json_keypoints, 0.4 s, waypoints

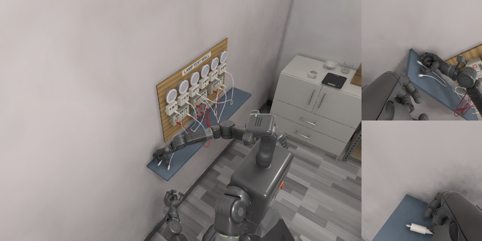R 594 63 886, -6 42 -91, 100 8 -3, 32, tips 16 14 112, 16 79 110, 6 43 74, -10 40 66, -22 39 59. L 317 199 1008, 7 -100 -6, -94 -8 33, 9, tips 17 -30 106, 17 -64 108, 6 -43 74, -10 -40 66, -21 -38 59. Base. Camera -169 691 2149, 49 -55 -68, -78 -63 -5
{"right": {"points": [601.5, 13.3, 994.3, 568.1, 61.2, 886.3, 620.1, 65.6, 884.7], "thumb": [16.1, 13.6, 111.7], "index": [16.0, 78.5, 110.2], "middle": [5.7, 43.1, 73.8], "ring": [-9.8, 40.4, 66.3], "little": [-21.5, 39.4, 59.3]}, "left": {"points": [309.4, 318.8, 1015.0, 303.8, 198.1, 1013.0, 330.8, 200.4, 1003.6], "thumb": [17.4, -30.1, 106.2], "index": [17.5, -64.5, 108.1], "middle": [6.3, -43.2, 73.9], "ring": [-9.7, -39.8, 66.0], "little": [-21.4, -38.4, 59.1]}, "base": [0.0, 0.0, 0.000]}

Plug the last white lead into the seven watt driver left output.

{"right": {"points": [608.3, 15.6, 983.7, 583.2, 63.0, 875.2, 613.7, 69.2, 875.3], "thumb": [17.4, 29.4, 106.1], "index": [17.5, 66.3, 107.8], "middle": [5.7, 43.1, 73.9], "little": [-21.3, 39.4, 59.4]}, "left": {"points": [308.9, 318.3, 1014.8, 303.3, 197.6, 1013.1, 330.3, 199.9, 1003.8], "thumb": [17.4, -30.8, 106.4], "index": [17.8, -64.5, 107.8], "middle": [6.3, -43.7, 73.3], "ring": [-9.8, -39.7, 66.0], "little": [-20.9, -38.5, 57.8]}}
